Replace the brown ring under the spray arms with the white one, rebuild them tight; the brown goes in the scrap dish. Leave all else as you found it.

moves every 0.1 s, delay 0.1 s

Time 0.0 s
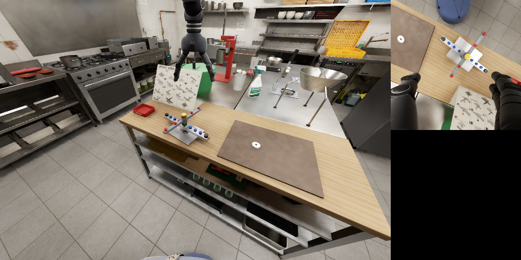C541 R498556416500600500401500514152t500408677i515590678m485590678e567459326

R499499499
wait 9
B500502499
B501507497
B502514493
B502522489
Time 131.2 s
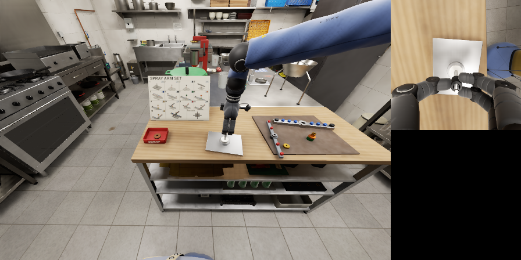C541 R541617382500600500479500402010t500481659i515514659m485513660e627491327

R500529499
R500523499
R499514498
R499506498
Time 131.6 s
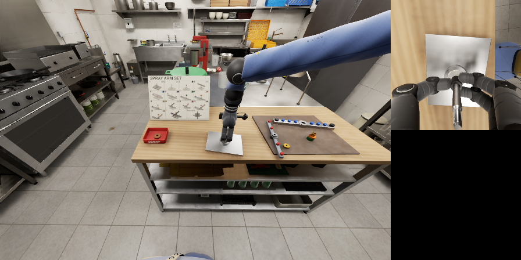C541 R541627382500600500479500402010t500481659i515514659m485513660e627499331

hold
R500499499
hold
Rt500504498i500497498m500496498
Rt500501500i500499500m500499500
Rt500499500i500501500m500501500
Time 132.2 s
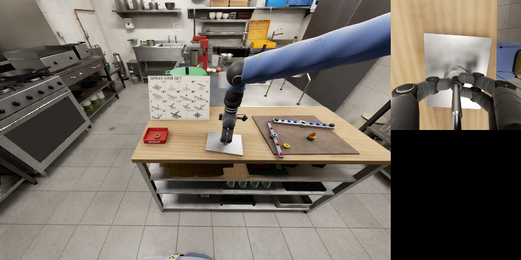C541 R541629382500600500479500402011t500481659i515514659m485513659e627500332

Rt500498500i500502500m500502500
R499498499t500497500i500504500m500504500
R499490499t500496500i500505500m500505500e500494497
R499480499t500488501i500513500m500514500e500488494
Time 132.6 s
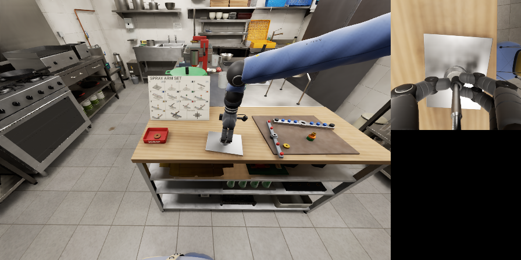C541 R541629382500600500479500402015t500478659i515516659m485516660e627500332

R498467499t500487500i500516500m500517500e501483490
R498458499e501480487
R499453499e501477485
R500453500e500477485
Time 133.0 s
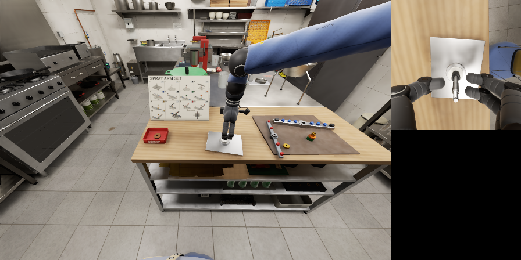C541 R541619382500600500479500402040t500467659i515529660m485530660e627493327

R504463501
R511474503
R524488506
R535498509
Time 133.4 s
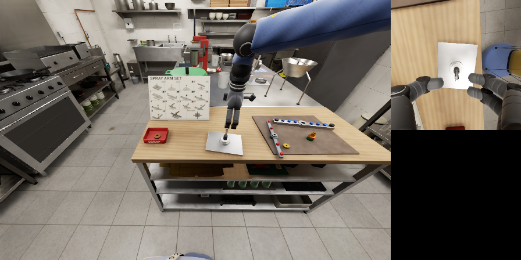C541 R543601383500600501479500402047t500464659i515533660m485534660e629484321

R545504512e523508487
R550505514e524508485
R552505514e524509485
R552505514e522510486
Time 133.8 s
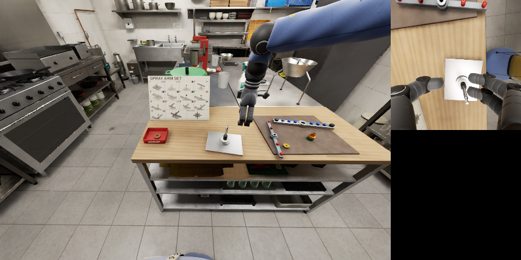C541 R562602388500600500479500402047t500464659i515533660m485534660e638487314

R552505514e521510487
R553506514e519511488
R552506514e517510489
R552505514e515510490
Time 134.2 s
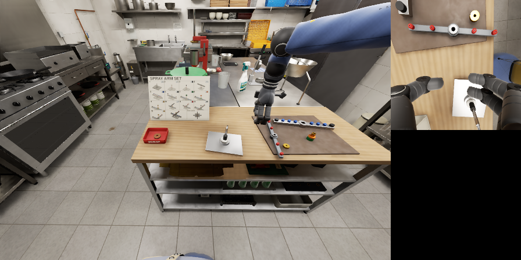C541 R585605394499600500479499402047t500464659i515533660m485534660e647491308

R552505514e514510492
R551505514e512510494
R552505514e510510496
R552506514e508510497
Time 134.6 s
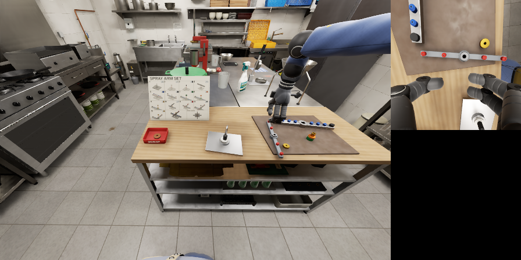C541 R606608399499600500479499402047t500464659i515533660m485534660e653495304

R552506514e506510499
R553505515e505510501
R553505515501500499500e503510504
R552505515e501510506
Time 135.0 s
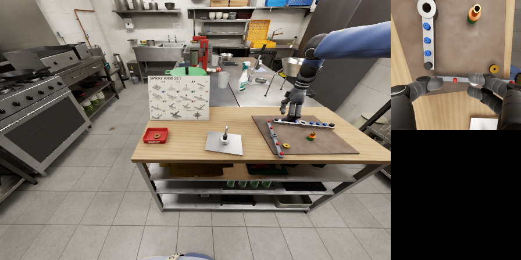C541 R632611406499600499479499402047t500464659i515533660m485534660e656498302

R551505514
R551505514
R551505515e499520514
R549505514e498524517
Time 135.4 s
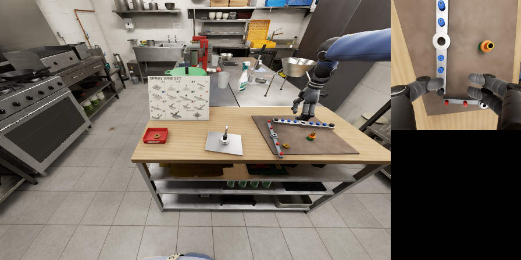C541 R655614412499600500479499402047t500464659i515533660m485534660e656502305

R542507512
R531509509
R517511505
R507512502
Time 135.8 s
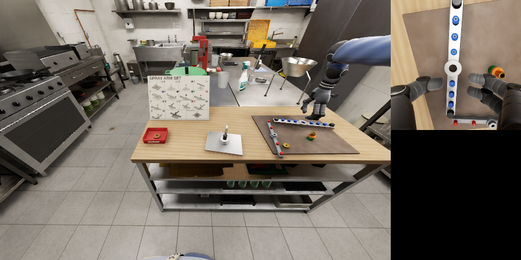C541 R674618417499600499479499402047t500464659i515533660m485534660e655509310

R501508500
R499502499
hold
hold
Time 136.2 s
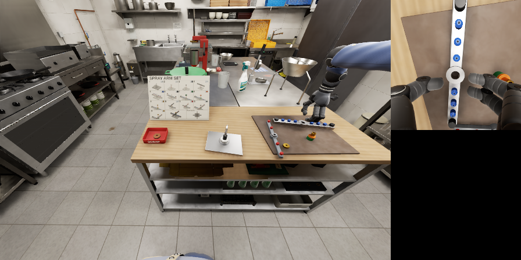C541 R676622418500600500479500402047t500464659i515533660m485534660e655511311

R498506500t500499503i500505507m500504507
R498516500t500497504m500504506
R498524500e504525507
R499526499i500501501m500501501e506528506
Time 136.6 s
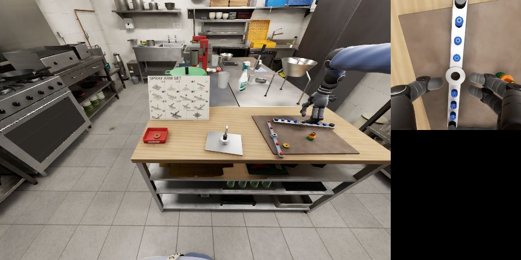C541 R676625418500600500479500402053t500463662i515538665m485538665e656513312

R499521499
R498512499
R498504499t500499501
hold
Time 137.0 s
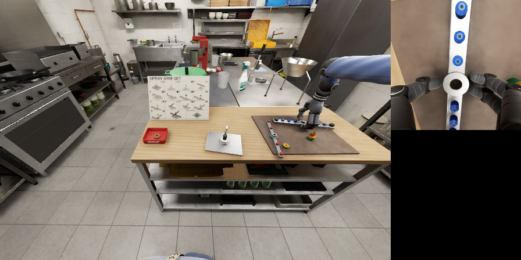C541 R676635418500600500479500402055t500461663i515539666m485539666e658521312

R499498499
hold
Rt500502498i500496494m500496494
Rt500505494i500495494m500495494
Ri500495496m500495496
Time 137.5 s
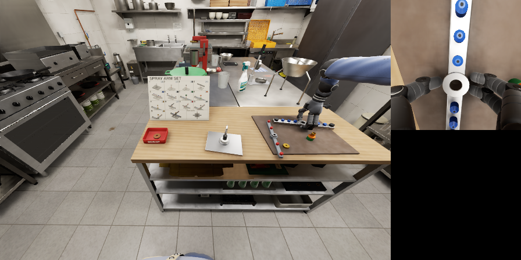C541 R676636418500600500479500402054t500461664i515537665m485537665e658521312

Ri500496499m500496499
Rt500497504i500496499m500495499
Rt500497504i500499499m500499499
Rt500504502i500496499m500497499
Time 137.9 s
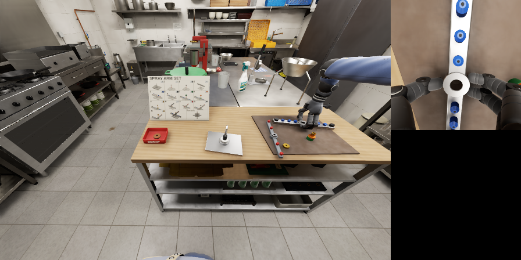C541 R676636418500600500479500402047t500463660i515532661m485532660e658521312

Rt500511497i500493497m500494497
Rt500514495i500490496m500490496
Rt500512496
Rt500512494i500489497m500490497
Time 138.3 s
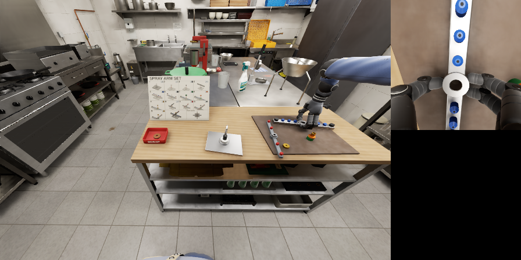C541 R676636418500600500479500402043t500465662i515531659m485530659e658521312

hold
hold
Rt500512494
R499496498
hold
